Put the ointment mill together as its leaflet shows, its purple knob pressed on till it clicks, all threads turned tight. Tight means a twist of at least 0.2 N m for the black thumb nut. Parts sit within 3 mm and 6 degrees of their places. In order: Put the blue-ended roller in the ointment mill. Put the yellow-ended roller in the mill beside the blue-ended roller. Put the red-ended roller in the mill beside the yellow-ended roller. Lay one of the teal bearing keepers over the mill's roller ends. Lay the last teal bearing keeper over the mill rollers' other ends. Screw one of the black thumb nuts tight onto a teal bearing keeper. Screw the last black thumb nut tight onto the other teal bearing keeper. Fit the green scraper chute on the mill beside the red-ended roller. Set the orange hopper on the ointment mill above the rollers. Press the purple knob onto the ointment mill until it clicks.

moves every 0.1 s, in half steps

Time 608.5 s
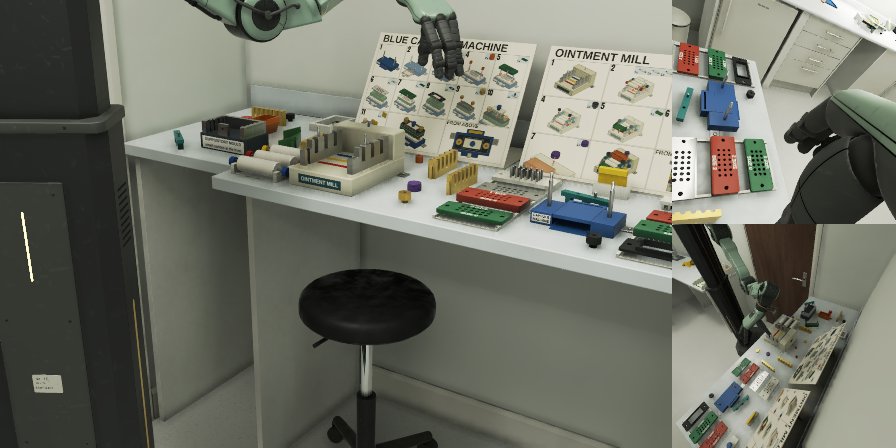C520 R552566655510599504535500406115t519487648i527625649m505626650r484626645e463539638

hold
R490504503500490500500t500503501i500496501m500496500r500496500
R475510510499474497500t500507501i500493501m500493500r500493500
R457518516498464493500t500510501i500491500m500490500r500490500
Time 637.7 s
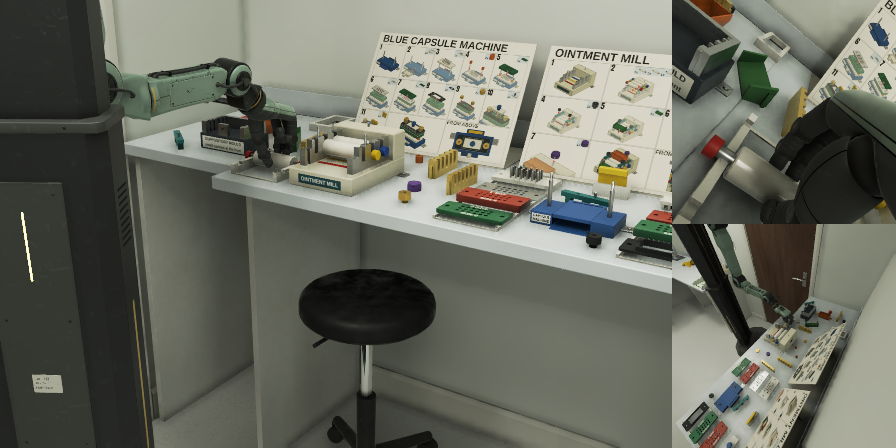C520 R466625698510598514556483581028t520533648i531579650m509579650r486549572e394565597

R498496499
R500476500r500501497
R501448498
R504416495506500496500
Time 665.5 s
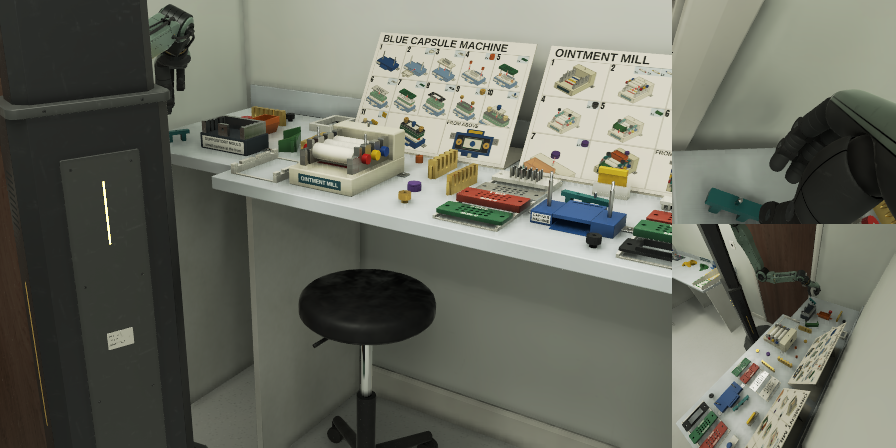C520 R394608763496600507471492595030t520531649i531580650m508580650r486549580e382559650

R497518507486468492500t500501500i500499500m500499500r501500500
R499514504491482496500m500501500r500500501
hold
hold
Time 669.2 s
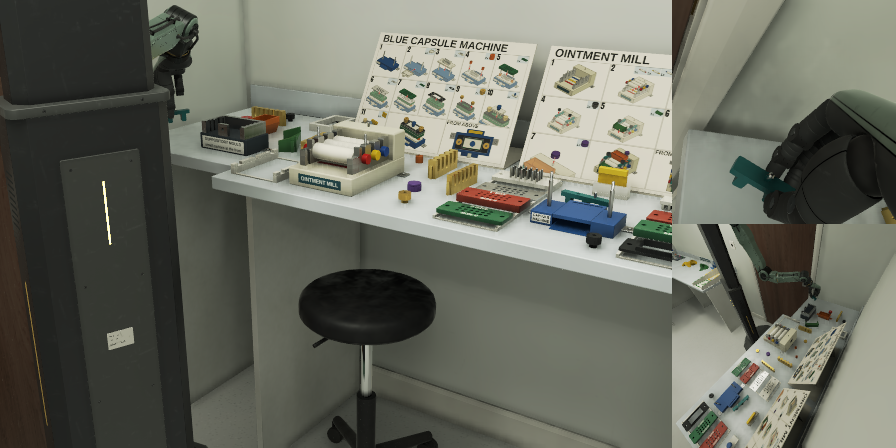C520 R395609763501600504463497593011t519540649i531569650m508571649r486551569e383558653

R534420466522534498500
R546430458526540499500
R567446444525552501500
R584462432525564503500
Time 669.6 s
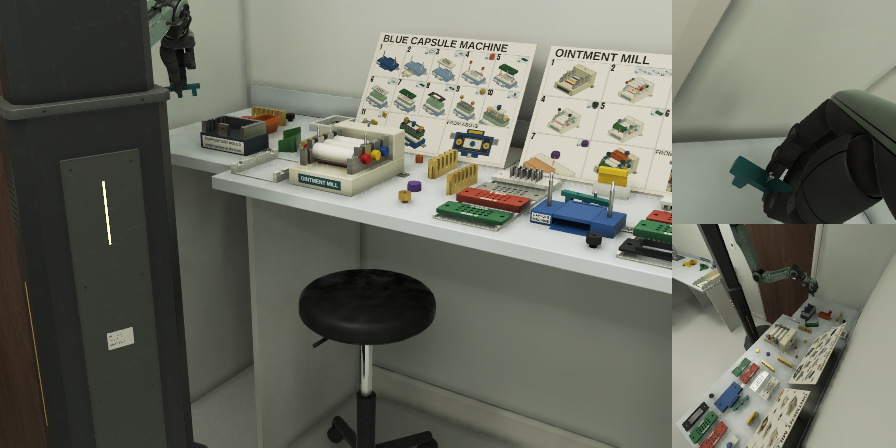C520 R406594754506598521494479598011t519540649i531569650m508571650r486551567e378563635

R593480426517570506500
R591494430507572509500
R587502435504572512500
R586502439504570512500
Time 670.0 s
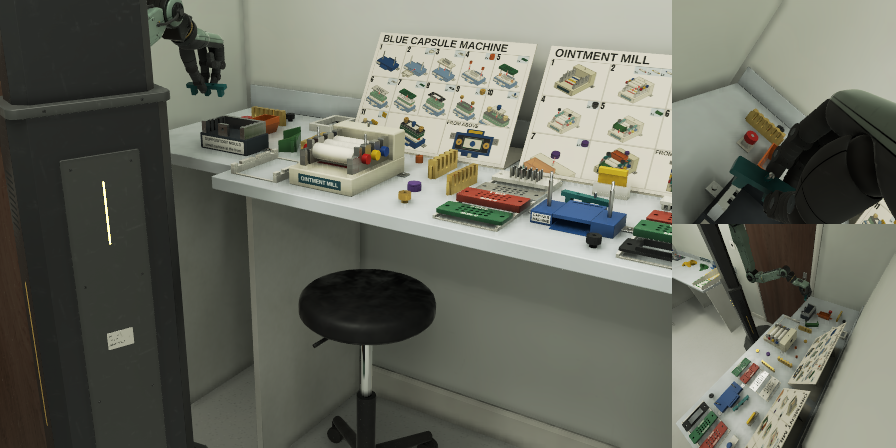C520 R425591739511596525545473585011t519540649i531569650m508571650r486551567e373565622

R583502440505570510500
R581502439505572510500
R582502437505574510500
R584500438505574508500
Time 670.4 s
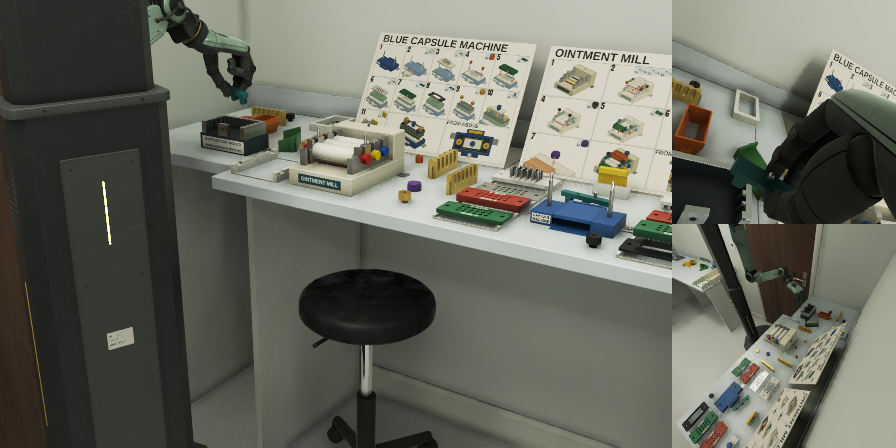C520 R441591727513596523580476554011t519540649i531569650m508571650r486551567e372565621

R587502437507574509500
R590502434507574509500
R592500433505574510500
R596500430500574511500
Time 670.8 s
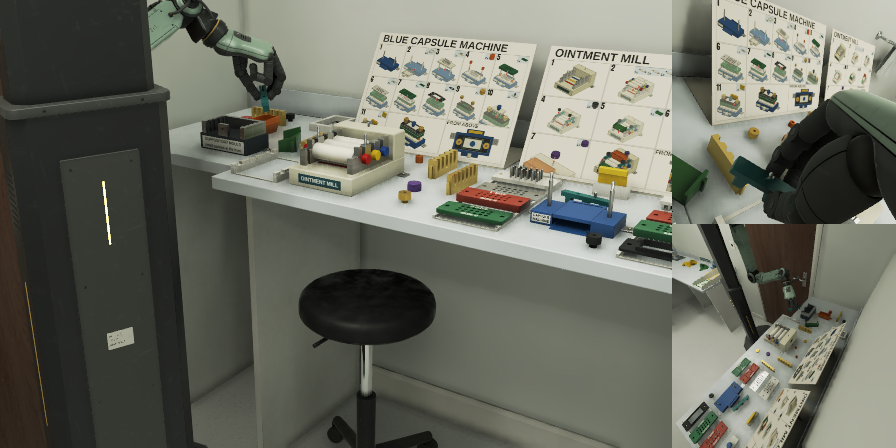C520 R462591711518596520598483496011t519540649i531569650m508571650r486551567e377565627

R603502428492570516500
R607506428485566522500
R604514431482556525500
R595522436483546521500
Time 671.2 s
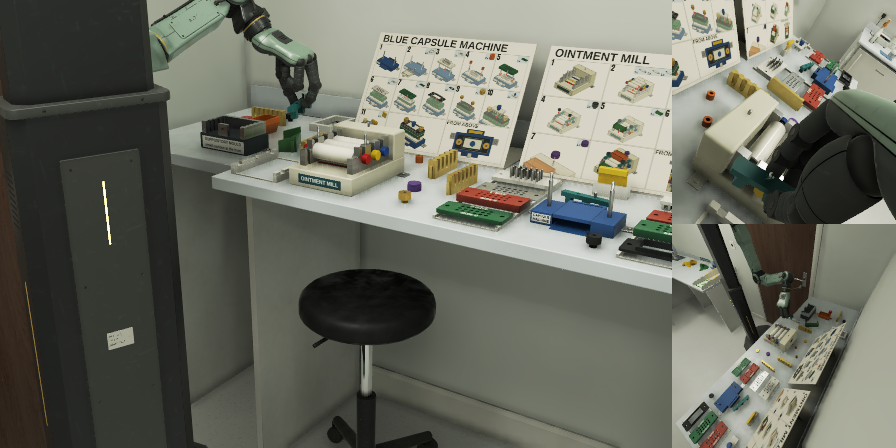C520 R484593695509599506587495451011t519540649i531569650m508571650r486551567e393560642

R567532453488530515500
R537538471493516506500
R514526486496508500500
R503508497t503518494m499491496
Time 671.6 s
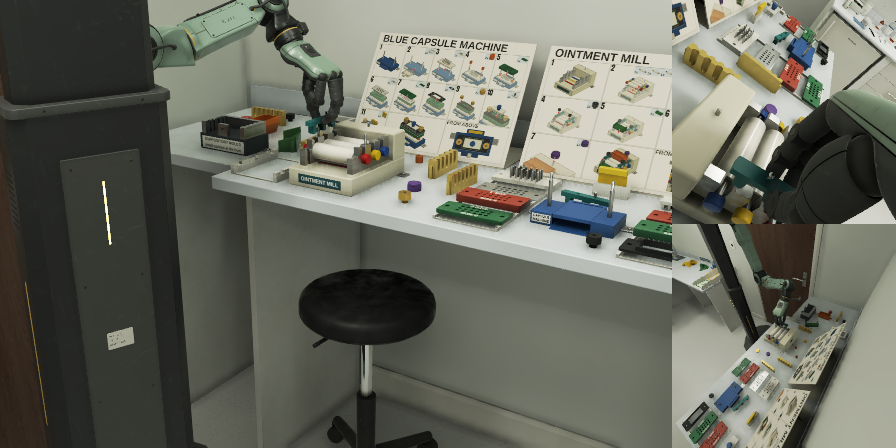C520 R494600687502600499578498438011t519540649i531569650m508571650r486551567e402556647

hold
hold
hold
hold
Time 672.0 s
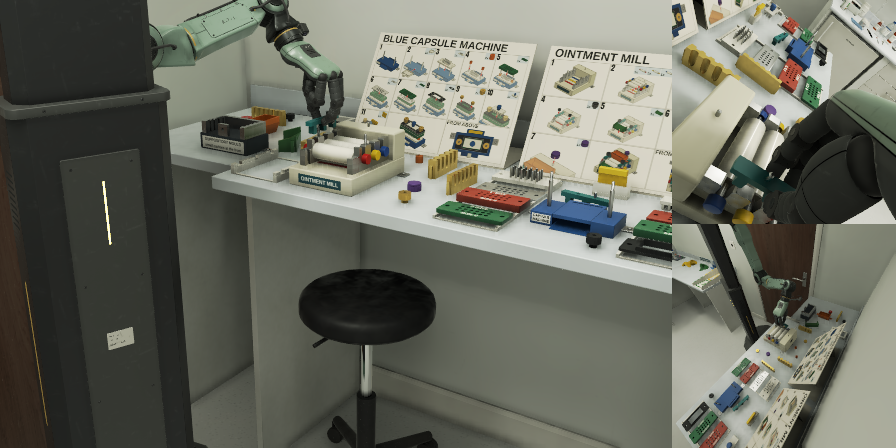C520 R494600688502600499578497438011t520540649i531569650m507571650r486551567e403556647

R501504503500498500500
R502508505
R502506505
R501506503
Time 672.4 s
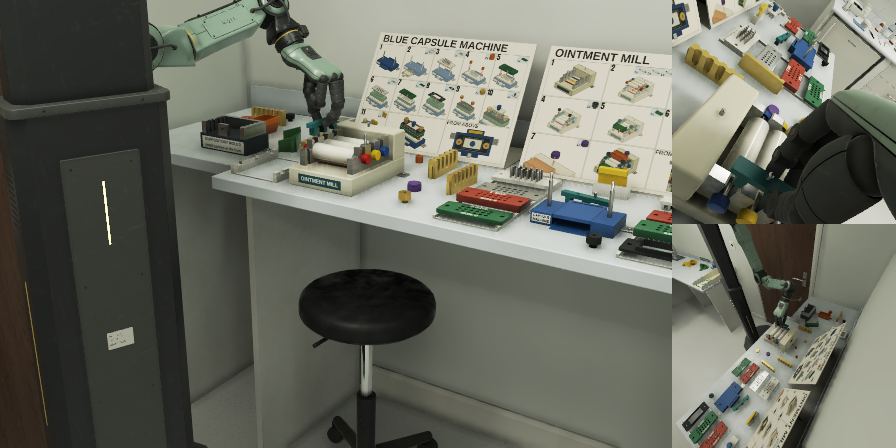C520 R494601688502600499579497439011t520540649i531569650m507571650r486551567e403556647

R500514500
R498524499
R498528499
R498526499
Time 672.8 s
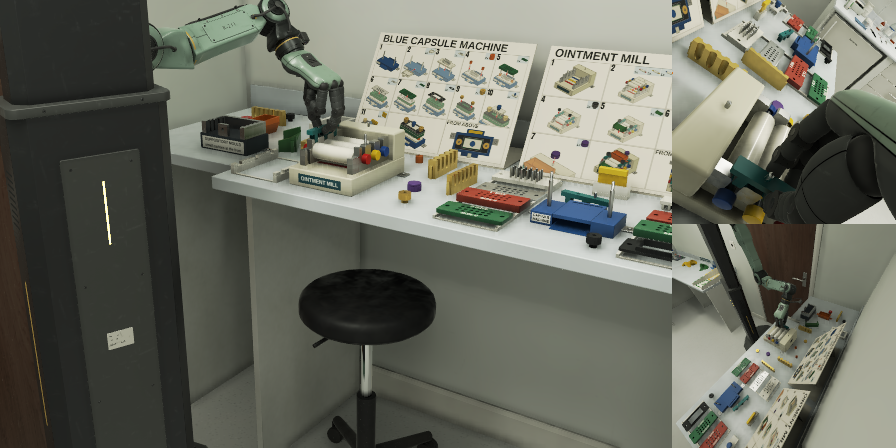C520 R494605688502600499579497439011t520540649i531569650m507571650r486551567e403556647

R500516500
hold
hold
R500500500500498500500t502514496i498492497m500494497
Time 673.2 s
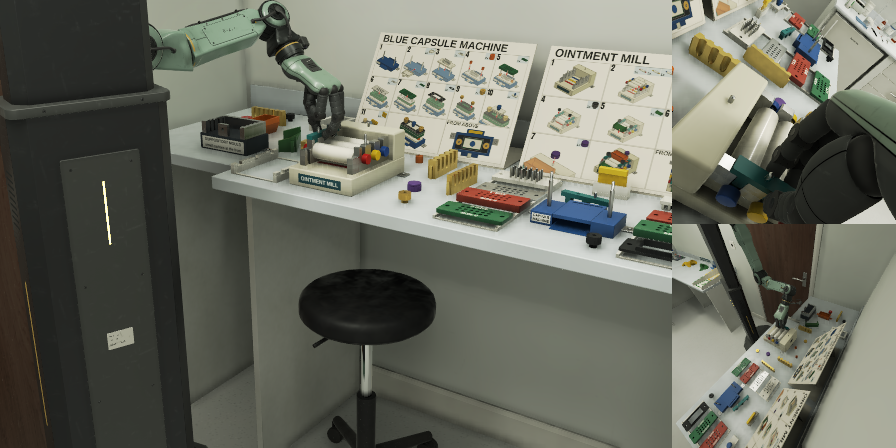C520 R494607688503600499579497439011t520540649i531569650m507571650r486551567e402556647

Rt501505499i499497499m500498499
R500498500t500499500i500501500m500501500
R500498500500498500500
R500498500i500501500m500501500
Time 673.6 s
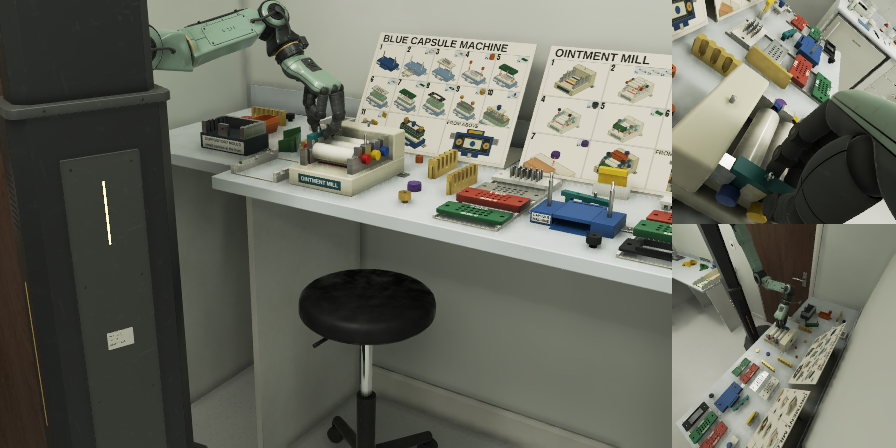C520 R494607688502600499580497440015t519538649i531571650m508572650r486551567e402556647

R500494500t500499500m500501500
R500474500t500497500i500503500m500503500
R503454499t500493500i500508500m500506500r500499504
R521444495504484491500m500506500r500499506
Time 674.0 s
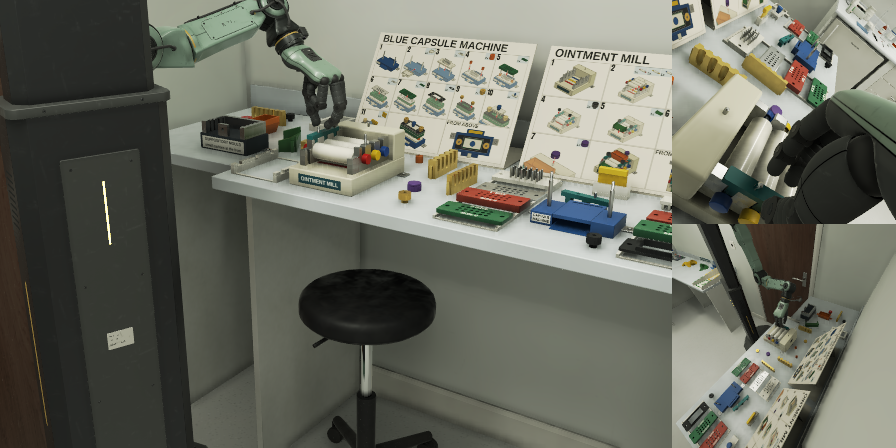C520 R495600688504600499581497441024t519534649i531577650m508577650r486551569e402556647

R538446491507464481500t500497500r500499506
R544458487509450476500r500499507
R544472485509444471500t500501500r500499506
R542480486506452472500i500500499r500499505
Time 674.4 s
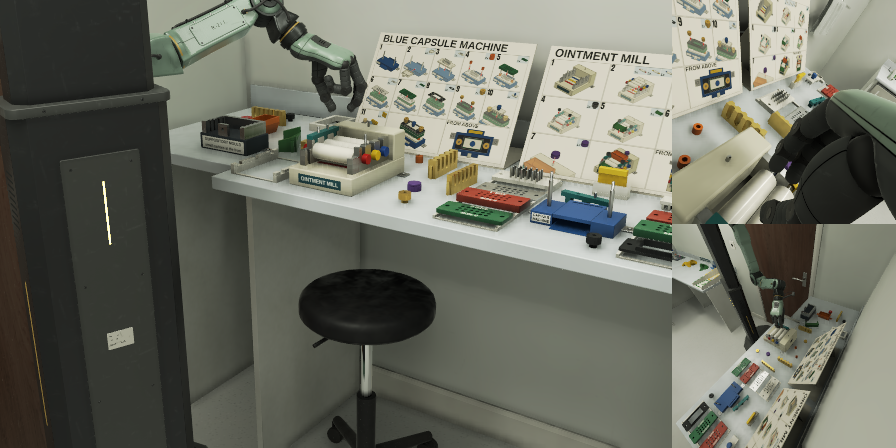C520 R506592686520598509595483474028t519532649i531580651m508579650r486549578e397560637

R538484489502466477500
R526492495501482485500r500499501
hold
hold
